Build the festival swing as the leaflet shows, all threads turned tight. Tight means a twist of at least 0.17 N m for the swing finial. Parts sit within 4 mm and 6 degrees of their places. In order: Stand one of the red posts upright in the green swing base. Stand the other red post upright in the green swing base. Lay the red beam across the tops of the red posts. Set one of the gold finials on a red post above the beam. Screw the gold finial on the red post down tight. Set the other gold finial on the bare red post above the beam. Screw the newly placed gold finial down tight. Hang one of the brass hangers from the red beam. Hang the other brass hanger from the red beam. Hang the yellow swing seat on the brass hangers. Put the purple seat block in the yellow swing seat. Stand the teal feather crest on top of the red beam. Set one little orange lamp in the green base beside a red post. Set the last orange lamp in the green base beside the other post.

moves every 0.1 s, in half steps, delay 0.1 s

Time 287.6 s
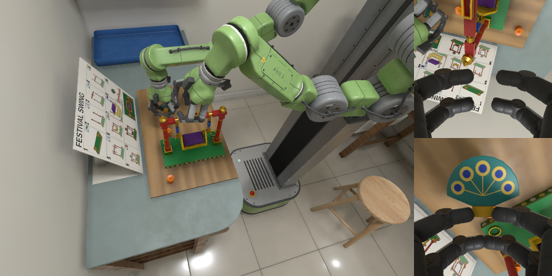C556 R468672394507599484595489472017t518484630i518517630m482507630r482495630e537606429 L490613354455589504535522409023t518521630i518481630m482481630r482519630e585596354

R509448477478560471500e488488507 L500414538510496507500e473472510
R509448477480560467500e489488509 L498426536510496507500e473474510
R511450477482560463500 L490466527
R509450477482558461500 L483502517502500502500
R509450477483554459500 L488510507
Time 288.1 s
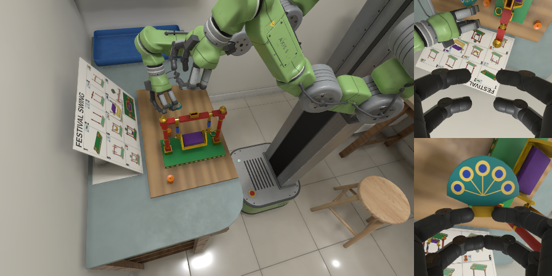C556 R470658387517590460558458431017t518484630i518517630m482507630r482495630e534604433 L488594363449586509537530412025t518521631i518479631m482480630r482521630e579590356

R511450477485552457500
R513450477487552453500 L502500498
R512450475487550451500 L504498500
R511450477489546449500
R511452477489544447500
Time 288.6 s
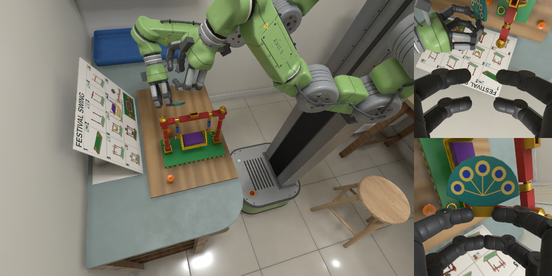C556 R473644380526574438497436423017t518484630i518517630m482507630r482495630e532598436 L486595364449586509536531412026t518521631i518479631m482480630r482521630e578591357

R511452477490540444500 L502500500
R511452477490538442500e488464503 Le496502500
R510450475492536440500e490478503
R512452475494532438500e492496501
R513454477494528440500e492502501
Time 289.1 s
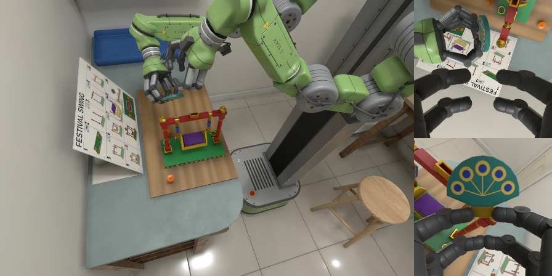C556 R475631373533552421437450440017t518484630i518517630m482507630r482495630e530591437 L486595365449585509536531412026t518521631i518479631m482480630r482521630e578591357

R511456479494524442500e496502500
R509464483495518452500e496500500
R507474488496512464500
R506486494497506482500
R506496498
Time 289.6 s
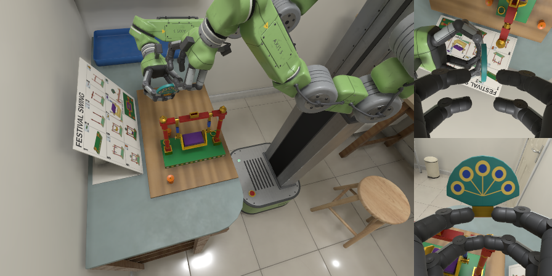C556 R477620368536533413411485457017t518484630i518517630m482507630r482495630e530591437 L486595364449586509536531412026t518521631i518479631m482480630r482521630e578591357

R504498500500500500500
hold
hold
hold
R504498500
L504498500
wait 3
